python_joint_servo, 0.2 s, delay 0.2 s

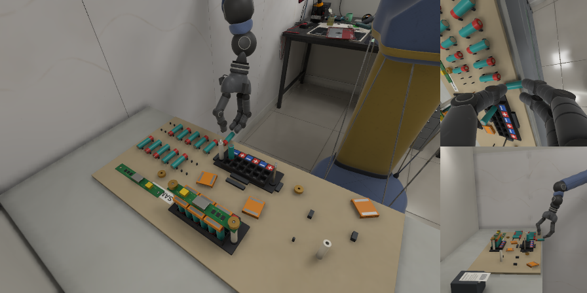R joints 103 91 -120 122 -54 -21 -39, 599 -589 61, 41 -1 -91, -81 45 -37, 25, tips 0 -24 176, 15 25 177, -15 23 178. Torso joints 711. Base. Camera 1147 -312 529, -64 -37 -67, -46 88 -5
arm.servo_j([1.803, 1.584, -2.100, 2.122, -0.935, -0.362, -0.682])
arm.gripper.move(0.025)
arm.move_thumb(0.000, -0.024, 0.176)
arm.move_index(0.015, 0.025, 0.177)
arm.move_middle(-0.015, 0.023, 0.178)
torso.move(0.711)
base.move(0.000, 0.000, 0.000)

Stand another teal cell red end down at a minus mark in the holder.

arm.servo_j([1.799, 1.712, -2.185, 2.193, -0.650, -0.473, -0.636])
arm.gripper.move(0.028)
arm.move_thumb(0.000, -0.026, 0.177)
arm.move_index(0.015, 0.025, 0.178)
arm.move_middle(-0.015, 0.024, 0.178)
